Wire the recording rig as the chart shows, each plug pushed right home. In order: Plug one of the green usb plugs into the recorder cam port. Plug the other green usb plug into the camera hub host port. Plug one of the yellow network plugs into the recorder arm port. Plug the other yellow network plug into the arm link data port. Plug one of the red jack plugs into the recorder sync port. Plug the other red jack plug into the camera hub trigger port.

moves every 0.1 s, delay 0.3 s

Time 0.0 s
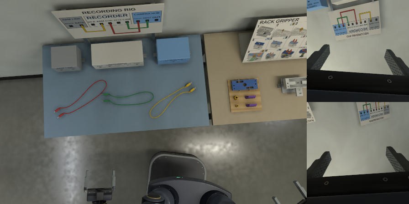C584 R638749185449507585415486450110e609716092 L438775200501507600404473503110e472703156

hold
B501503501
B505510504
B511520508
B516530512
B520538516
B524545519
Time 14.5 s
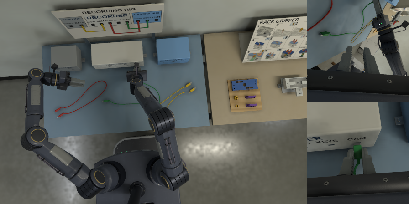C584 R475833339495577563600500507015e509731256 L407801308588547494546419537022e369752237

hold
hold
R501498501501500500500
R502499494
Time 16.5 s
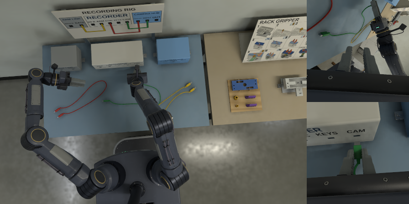C584 R476833336494578562600501508015e507729254 L407801309588547494546419537022e369752237

R501499511502500500500
R501499513
hold
R502498508
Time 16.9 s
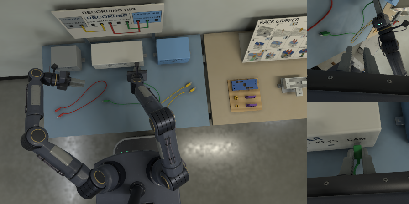C584 R475833339494578562600501508015e509732256 L407801308588547494546419537022e370752237

hold
hold
R501499502
R501499498501500500500
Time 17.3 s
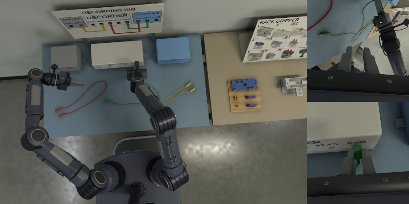C584 R475833341494578562600501508015e510733257 L407801308588547494546419537022e370753238

R501499497500500500500
R501499497
hold
hold
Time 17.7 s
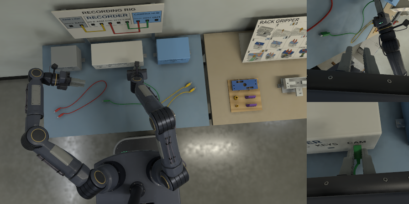C584 R475833340494578563600501508015e509732257 L407802309588547494546419537022e370753238

R501499497500500500514
hold
hold
hold
hold
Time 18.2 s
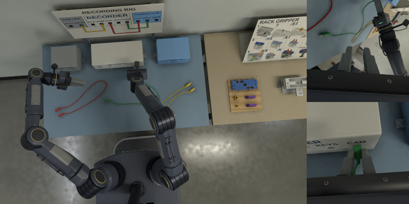C584 R475833340494578563600501508015e509732257 L407801309588547494546419537022e369752237

hold
R501499499 L502500499499500501500
R501493494 L504505494492502503500
R502487489 L507510488484504507500
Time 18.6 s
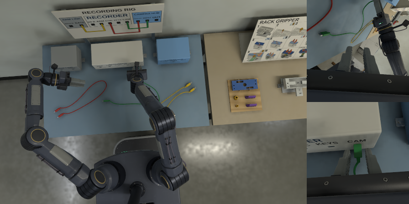C584 R475833340494578563600501508029e509732256 L407801308588547494546419537022e369752237

R502481484e505484488 L511515483477504512500
R501478481500498501500e507481485 L513517480472502516500
R497473478501494504500e513478481 L514520478470497521500
R495471477502491506500e519478480 L514521479473492523500
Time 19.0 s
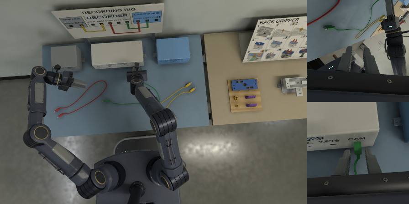C584 R476830337494578563600501508029e510729255 L409805306584552483553430548022e372753240

R492469475502488508500e523478479 L516522479477484524500
R489469475502485510500 L516525481482477523500
R487473476503483511500e511483477 L515526484488471519500
R487477477503483511500e496485477 L514525489494467513500
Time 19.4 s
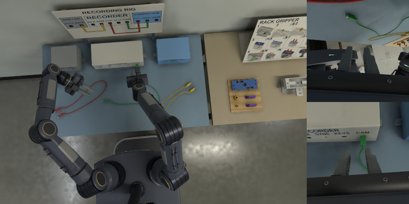C584 R474818328483576563598507518029e515720246 L415814297568564464563475574022e380749245

R486480479504483511500e500490484 L511526492498466508500
R489486481503484511500e508496494 L509526494500468504500
R492492487502488509500e509500501 L507522497501475502500
R495496491501492505500 L504515499502484500500
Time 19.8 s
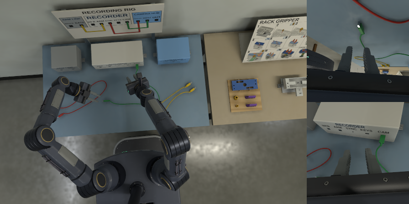C584 R468806318456568558588521542029e520711235 L421826291563575482527501596022e383737238

R498499495501496503500 L502508499501492500500
R500500497501498501500
R501500499
hold
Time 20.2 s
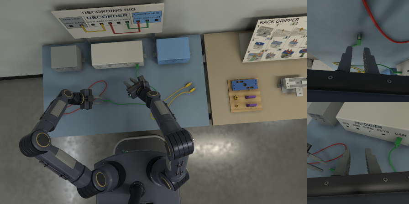C584 R465803313440561552578528556029e523710234 L424835290564577504494500600022e381733233

L500500500
L501507501501499500500
L501515502
L501517501500499499500
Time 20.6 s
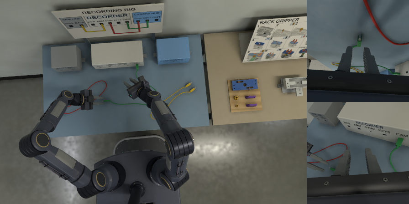C584 R465803313439560552577528557029e524710234 L424835289564577504493500600022e381733233

L501514500
L501508499
hold
hold
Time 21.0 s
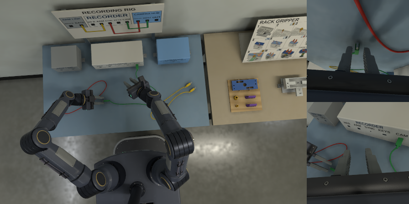C584 R465803313439560552577528557029e524710234 L424841290565576505492500600022e379737235

L500499499501500501478
hold
L501499499500500500500
hold
hold
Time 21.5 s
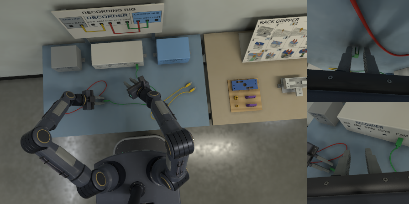C584 R465803313439560552577528557029e524710234 L424842290564576506492499600022e379738236

hold
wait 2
L502485501503502499500
L506471504508506498500
L513466511517514495500
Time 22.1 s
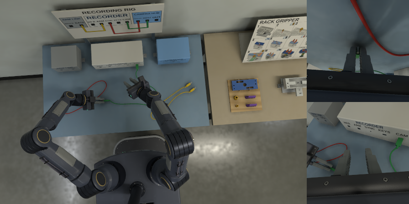C584 R465803313439560552577528557029e524710234 L424842290564576506492499600008e379738236

L520468518525521491500
R500500500 L524472522529524489500
L526474524531524489500
R501499500499500500500 L527477524530523490500
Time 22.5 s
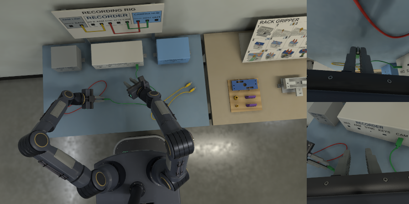C584 R465803313439560552577528557029e524710234 L427833293568573509502486599008e378735233

L528479524530523490500
R501499500 L529479524530524490500e497537520
L528479524530524490500e503539524
L529478525530524489500e513537528
